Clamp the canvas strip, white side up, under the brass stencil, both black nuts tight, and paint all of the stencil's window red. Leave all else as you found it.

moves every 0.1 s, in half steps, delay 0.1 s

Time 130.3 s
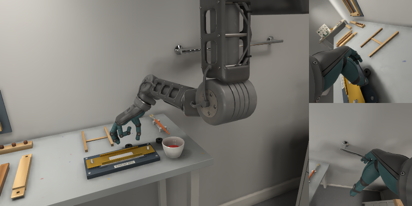C521 R563523497486599502491497599096t515488623i521606624m504606625r487607622e653457509 L467610448499600498598501520058t515490624i523416625m506417625r490460566e532547372

hold
L500518506502502500500t500495500i500505500m500505500e476500493
L500534510504502500500e460498490
L498536506i500505500m500505500e462498494
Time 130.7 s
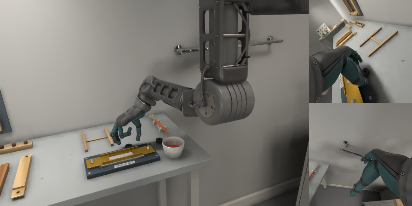C521 R563523497486599502491497600096t515488623i521606624m504606625r487607622e653457509 L467612449499600499598501519054t515488625i523419626m506419625r490460566e531547372

L498528502t500496500i500505500m500505500e476498499
L500518500t500496500e486500499
L500506500t500496500
Lt500498500
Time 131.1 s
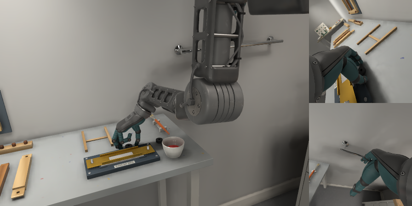C521 R563523497486599502491497600096t515488623i521606624m504606625r487607622e653457509 L467618449499600500598501519043t515483625i523424626m506425625r490460566e525547371

hold
Lt500496500i500505500m500505500
Lt500495500
Lt500495500i500505500m500505500
Lt500495500i500506500m500505500
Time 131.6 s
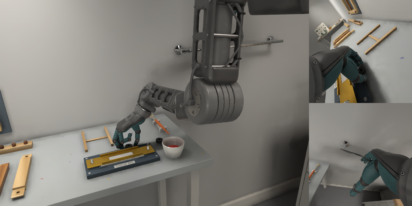C521 R563523497486599502491497600096t515488623i521606624m504606625r487607622e653457509 L467617449499600500598501519035t515479625i523428626m506429625r490460566e525547371

Lt500495500i500506500m500505500
Lt500495500i500506500m500505500
Lt500495500i500506500m500505500
Lt499500500i500506500m500503500
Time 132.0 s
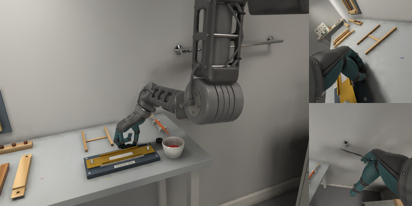C521 R563523497486599502491497600096t515488623i521606624m504606625r487607622e653457509 L467617449499600500598501519024t515474625i523435626m506434626r490460566e525547371

Lt500499499i500502499m500501499
Lt500493498i500502499m500502499
Lt501487497i499502499m500504498r500500497
Lt501490498m500504499
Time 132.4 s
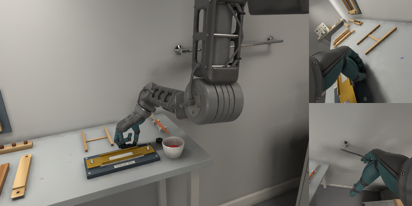C521 R563523497486599502491497600096t515488623i521606624m504606625r487607622e653457509 L467617450499600500598501519022t515474624i524438625m506436625r490460566e525547371

Lt500492499r500500497
Li500504499r500500497
Lm500505498
Lt500492498r500500497
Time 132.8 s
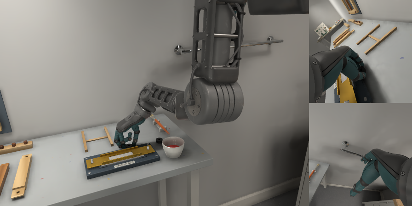C521 R563523497486599502491497600096t515488623i521606624m504606625r487607622e653457509 L467617449499600500598501519020t515472625i523437626m506435626r490460563e525547371

Lr500500497
L500496500
L500480500r500499498e484498491
L498460500t501491497i499504498e467492479
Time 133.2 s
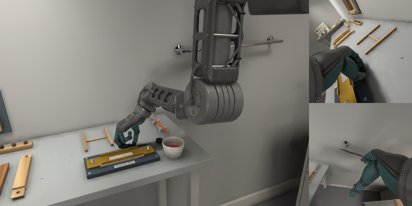C521 R563523497486599502491497600096t515488623i521606624m504606625r487607622e653457509 L467617449499600500598501519020t515472625i524438626m506435625r490460559e525547371

L488440490502504504500r500499499e458486458
L481434477506510510500i499504499r500499499e466480443
L468450459509514518500e477474425
L456470448511518524500t500490498i499505499m500505498r500499499e481464417
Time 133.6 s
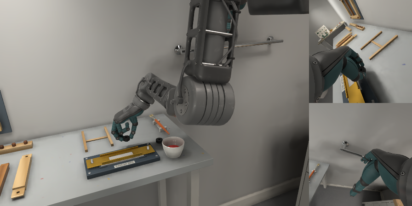C521 R563523497486599502491497599096t515488623i521606624m504606625r487607622e653457509 L465607448496600502599504516020t516472624i524438625m506436625r490458557e518545364

L446482440511522526500e478456411
L442486438509526520500
L438492437500526504500
L438498441490524490500
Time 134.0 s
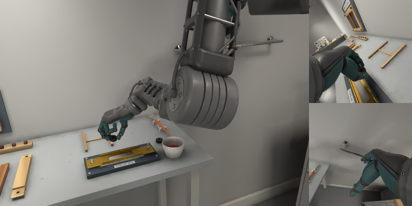C521 R563523497486599502491497600096t515488623i521606624m504606625r487607622e653457509 L454602436481598511598519502020t516472624i524438625m506436625r490457556e513536346

L444500454487522483500e429446463
L454502460487518481500
L461506466487514483500
L469510473489512486500
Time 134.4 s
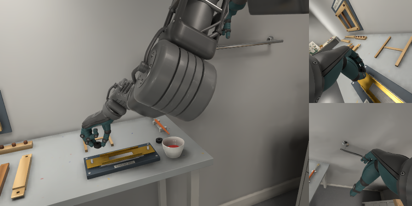C521 R563523497486599502491497599096t515488623i521606624m504606625r487607622e653457509 L443602425492600505598509485020t516472624i524438625m506436625r490457556e501525338

L481516483492508492500
L488520490496504496500
L498518498
hold
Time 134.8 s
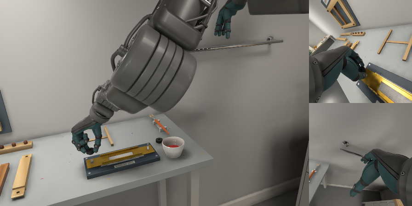C521 R563523497486599502491497600096t515488623i521606624m504606625r487607622e653457509 L439605421499600500598501479020t516472624i524438625m506436625r490457556e495521337

L500500500
hold
hold
L500504498
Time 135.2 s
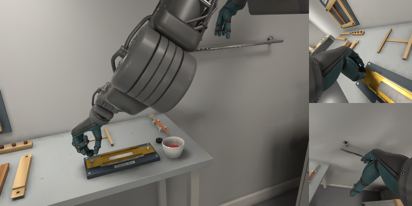C521 R563523497486599502491497600096t515488623i521606624m504606625r487607622e653457509 L439606421499600500598501479020t516472624i524438625m506436625r490457556e495522337

L500510498500498500500
L500512496498498498500
L500512496
L498510496
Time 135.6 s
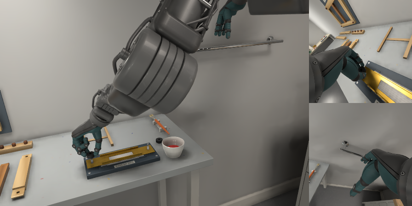C521 R563523497486599502491497600096t515488623i521606624m504606625r487607622e653457509 L439608420500600499598500480020t516472624i524438625m506436625r490457556e495522338

L500512496498498500500
L500512496
L500512498
L500514498
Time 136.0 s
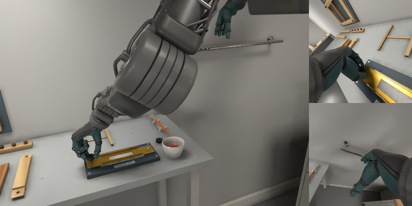C521 R563523497486599502491497600096t515488623i521606624m504606625r487607622e653457509 L439610419500600498598500480020t516472624i524438625m506436625r490457556e495523339

L502498498
L502496498
hold
hold
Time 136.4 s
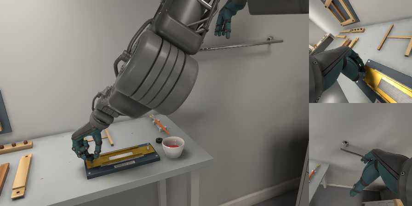C521 R563523497486599502491497600096t515488623i521606624m504606625r487607622e653457509 L439610419500600498598499480020t516472624i524438625m506436625r490457556e495523339

hold
hold
L500492500
L500486500
L500490500
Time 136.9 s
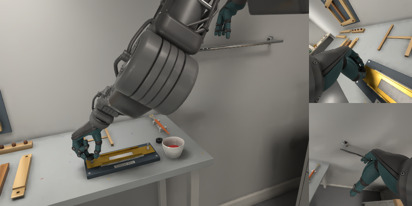C521 R563523497486599502491497600096t515488623i521606624m504606625r487607622e653457509 L439609419500600498598500481020t516472624i524438625m506436625r490457556e495523338

hold
hold
L500502500
L502506502
L502510502
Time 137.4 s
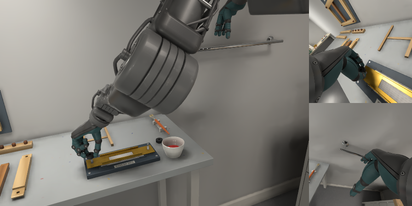C521 R563523497486599502491497600096t515488623i521606624m504606625r487607622e653457509 L439608419500600498598500481020t516472624i524438625m506436625r490457556e495523338

L502512502500502500500
L502512500
L500512500
L500510500
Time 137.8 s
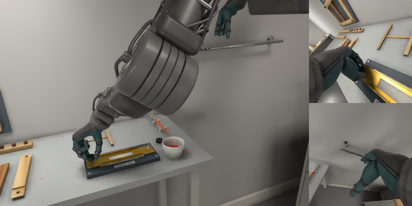C521 R563523497486599502491497600096t515488623i521606624m504606625r487607622e653457509 L439611419500600498598500480020t516472624i524438625m506436625r490457556e496524339

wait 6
L498500498
hold
hold
Lt500494499i500502500m500502500
Lt499500500i499500500m500500501
Lt500502500i500498500m500498500
Lt500504500i500495500m500495500
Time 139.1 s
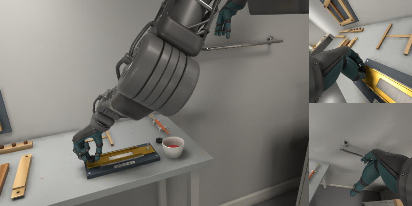C521 R563523497486599502491497600096t515488623i521606624m504606625r487607622e653457509 L439612420500600498598500480021t516474625i524439625m506436625r490457556e496524339

Lt500507500i500489500m500490500r500501502
Li500489500m500493500r500501505
Lt499503500i500493500m500496500r500503506
Li500498500m500499500r500502506
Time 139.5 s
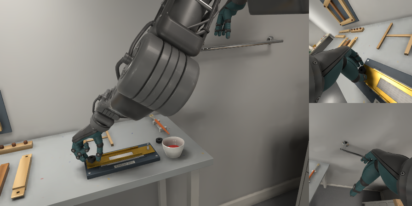C521 R563523497486599502491497600096t515488623i521606624m504606625r487607622e653457509 L439612419500600498598500480036t516480625i524429625m507428625r490458558e496524339

Lr500501505
hold
L494500496
L481498485
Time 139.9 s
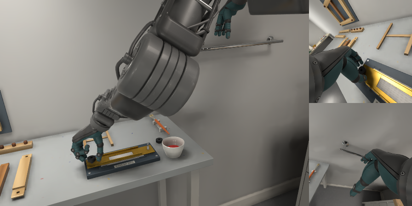C521 R563523497486599502491497600096t515488623i521606624m504606625r487607622e653457509 L439612419500600498598500480038t515480625i524427625m507427625r490460565e496524339

L469496483t500499500r500500501
L464496489
L466498501500500500500
L468498511t501496499e475498515
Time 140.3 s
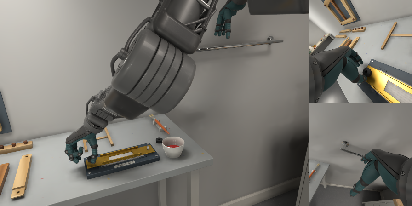C521 R563523497486599502491497600096t515488623i521606624m504606625r487607622e653457509 L434612416500600498598499479041t514483625i524427625m507427625r490460566e494523339

L475498521t502494499
L485498529t504493499
L501500534t506494499
L513500533
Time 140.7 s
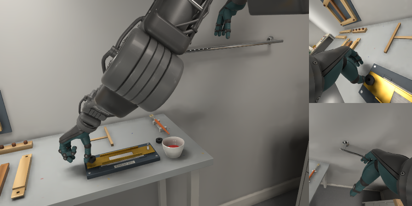C521 R563523496486599502491497600096t515488623i521606624m504606625r487607622e653457509 L429612419500600497598499480037t510479624i524427625m507427625r490460566e490523342

L523502523t508501501
L530502511t506504501
L532504499t503507501
L532504489t501511502
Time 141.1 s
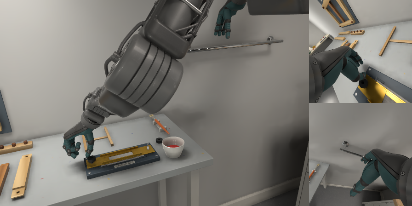C521 R563523497486599502491497600096t515488623i521606624m504606625r487607622e653457509 L431611424500600498598500480028t518470623i524427625m507427625r490460566e491525344

L525504479t498512502
L513504469t495512502
L501504468t493510501
L489504468t491507501e495484486
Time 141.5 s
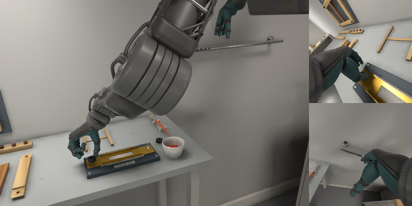C521 R563523497486599502491497600096t515488623i521606624m504606625r487607622e653457509 L436611421500600498598500480037t524479624i524427625m507427625r490460566e494524341

L479502477t491501500e486484493
L472500489t491496500e484490501
L472500503t494493499
L477500515t498493499
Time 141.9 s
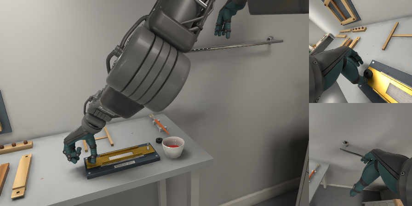C521 R563523497486599502491497599096t515488623i521606624m504606625r487607622e653457509 L432612416500600498598499480045t513488625i524427625m507427625r490460566e492522339

L485500523t501493499
L495500528t503494500
L505500530t506495500
L517500527t509497500
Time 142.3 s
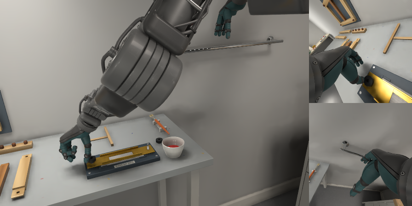C521 R563523496486599502491497600096t515488623i521606624m504606625r487607622e653457509 L429612420500600497598499480038t506480623i524427625m507427625r490460566e490523343

L527502521t510501501
L534504509t510505501
L532504493t507508502
L531506481t504511502
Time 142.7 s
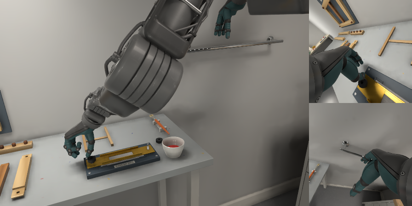C521 R563523497486599502491497600096t515488623i521606624m504606625r487607622e653457509 L432611424500600498598500479028t515470623i524427625m507427625r490460566e491525344

L521506471t500513502
L507506466t495512502
L495506466t494511501
L485504469e492484490
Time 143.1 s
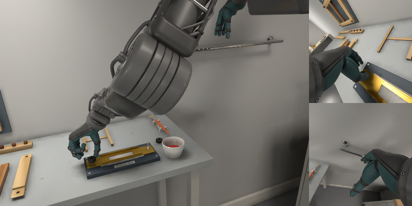C521 R563523497486599502491497600096t515488623i521606624m504606625r487607622e653457509 L436611421500600499598500480039t525481624i524427625m507427625r490460566e494524341

L475500481t492500500
L470500495t491495500
L472500507t492491500
L477498517t495488499
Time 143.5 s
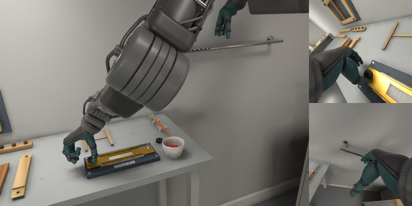C521 R563523497486599502491497599096t515488623i521606624m504606625r487607622e653457509 L432612417501600498598499480050t515492625i524427625m507427625r490460566e492522340

L487498525t500487499
L499498532t504488499
L509500530t507491500
L521502525t509496500
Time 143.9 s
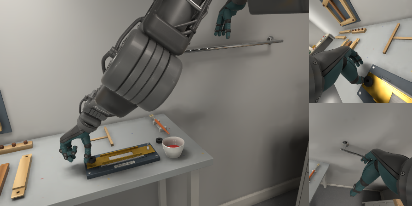C521 R563523496486599502491497600096t515488623i521606624m504606625r487607622e652457509 L429612420500600497598499479036t506478623i524427625m507427625r490460566e490523343

L531504513t510501501
L534502501t508505501
L531504487t506509502
L525506477t503513503
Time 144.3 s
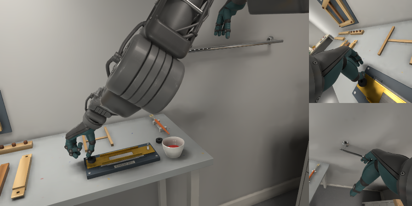C521 R563523497486599502491497600096t515488623i521606624m504606625r487607622e653457509 L433611424500600498598500479026t516468622i524427625m507427625r490460566e492525344

L515508469t499515503e505488478
L503508466t494515502
L493508466t493515502
L485508467t487511501
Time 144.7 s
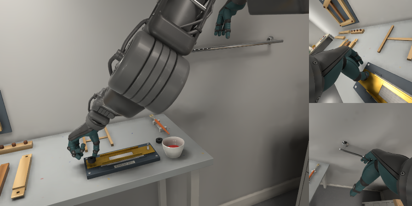C521 R563523497486599502491497600096t515488623i521606624m504606625r487607622e653457509 L435611421500600499598500480035t527477624i524427625m507427625r490460566e493523340

L477508475t486505500
L470506491t486497500
L471500513t490492499
L483500523t496491499
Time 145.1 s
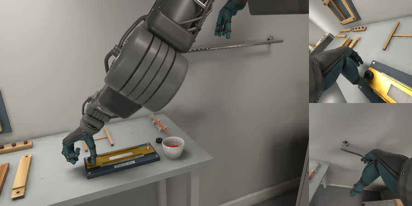C521 R563523496486599502491497599096t515488623i521606624m504606625r487607622e653457509 L431612417500600498598499480049t513491625i524427625m507427625r490460566e491522340

L495500528t500488499
L503500530t505488500
L515500529t509490500
L527500523t511493501
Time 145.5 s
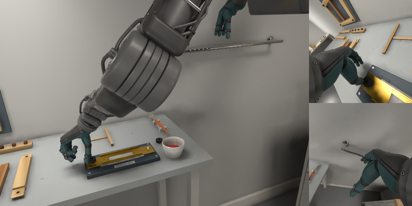C521 R563523496486599502491497599096t515488623i521606624m504606625r487607622e653457509 L429612420500600497598499479040t502482623i524427625m507427625r490460566e490524343

L533500515t512498501
L536502503t511507503
L529504483t510512503e511494484
L521506471t508516503
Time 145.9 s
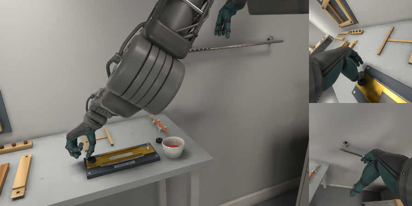C521 R563523497486599502491497600096t515488623i521606624m504606625r487607622e653457509 L433612424499600498598500479024t513466622i524427625m507427625r490460566e492525344

L517508471t504519503
Lt497521503
Lt496518502
Lt494514501
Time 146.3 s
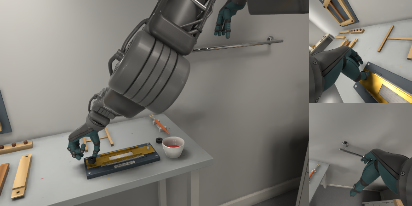C521 R563523497486599502491497600096t515488623i521606624m504606625r487607622e653457509 L436611421500600499598500480035t527477624i524427625m507427625r490460566e493523341

Lt493506500
Lt492495500
Lt494491500
L502500500t497491500
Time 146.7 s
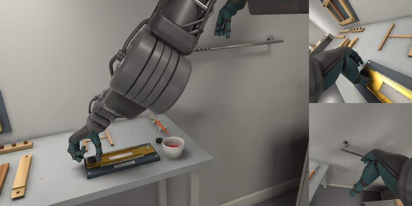C521 R563523497486599502491497599096t515488623i521606624m504606625r487607622e653457509 L436612419500600498598499480047t518489625i524427625m507427625r490460566e493523340

Lt499493499
Lt499493499
hold
Lt499493499
L496500500t499493499
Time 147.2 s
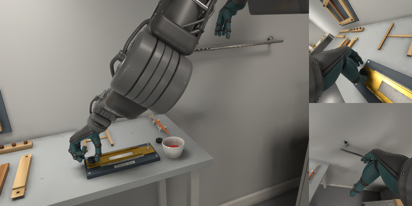C521 R563523497486599502491497600096t515488623i521606624m504606625r487607622e653457509 L437613419500600498598499480041t515483625i524427625m507427625r490460566e493523340

L490502492t499492499
L485502485t499492499
L475500483t498491499
L468500491t499490499
L468500505t500490499
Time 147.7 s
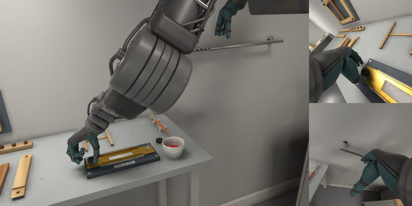C521 R563523497486599502491497599096t515488623i521606624m504606625r487607622e653457509 L435613417501600497598499480041t514483624i524427625m507427625r490460566e493523340

L473498517t502491499
L483496517t504493499
Lt506495500
Lt506499500
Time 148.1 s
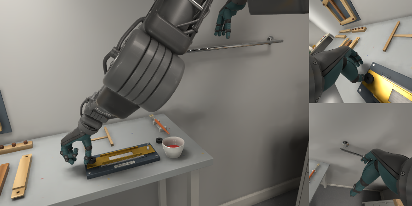C521 R563523497486599502491497600096t515488623i521606624m504606625r487607622e653457509 L430613418500600497598499480032t511474623i524427625m507427625r490460566e491523342

Lt505502501
L502502504t504505501
L500502512t503507501
L501502524t503508501
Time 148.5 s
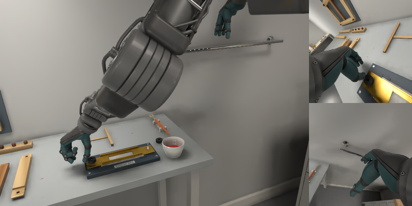C521 R563523497486599502491497600096t515488623i521606624m504606625r487607622e653457509 L429613419500600497598499480029t515471623i524427625m507427625r490460566e490523342

L509502528t503509501
L519504525t503509502
L527504513t502510502e506506502
L530504505t501510501e508502496
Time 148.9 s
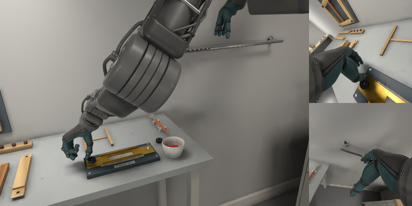C521 R563523497486599502491497600096t515488623i521606624m504606625r487607622e653457509 L430613423500600498598500480033t517475624i524427625m507427625r490460566e490525345

L522504497t498510501
Lt497506500
Lt496503500
Lt496500500
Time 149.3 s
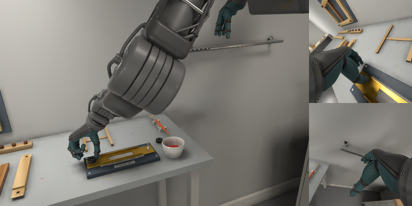C521 R563523497486599502491497600096t515488623i521606624m504606625r487607622e653457509 L434613424500600498598499480043t518485625i524427625m507427625r490460566e492525344

Lt496498500
Lt496497499
L504498494t496496499
L511498486t496495499
L513498479t496495499
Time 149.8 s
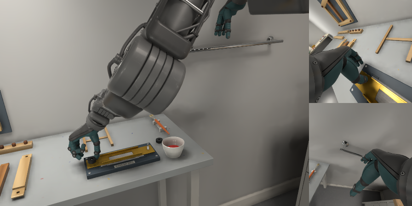C521 R563523497486599502491497600096t515488623i521606624m504606625r487607622e653457509 L435613424500600498598499480042t516484625i524427625m507427625r490460566e492525344

L507500470
L495500468t494498499
L483500469
L479500475t492496499
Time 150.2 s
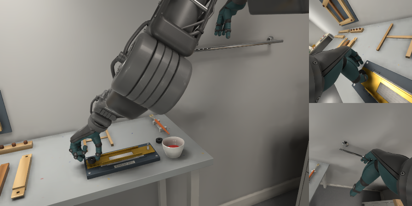C521 R563523497486599502491497600096t515488623i521606624m504606625r487607622e653457509 L437613420500600498598499480040t519482624i524427625m507427625r490460566e494524341

L485500483500502502500t491492499
Lt489489499
L492498496t494488499
Lt500493500
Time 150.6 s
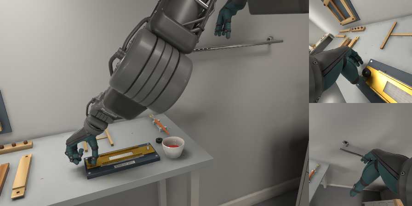C521 R563523496486599502491497599096t515488623i521606624m504606625r487607622e653457509 L434613417500600498598500479039t510481624i524427625m507427625r490460566e493523339

Lt504499500
Lt506500500
L488500504t506501500
L478500507t506501501
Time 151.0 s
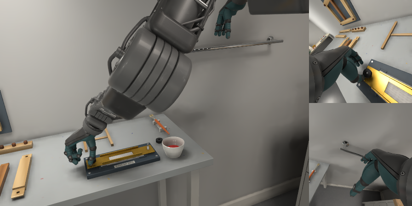C521 R563523497486599502491497600096t515488623i521606624m504606625r487607622e653457509 L434613417500600498598500479035t510477624i524427625m507427625r490460566e493522339

L475498515t507500501
L479498523e479504519
L487498531t509493500
L493498536t511489500
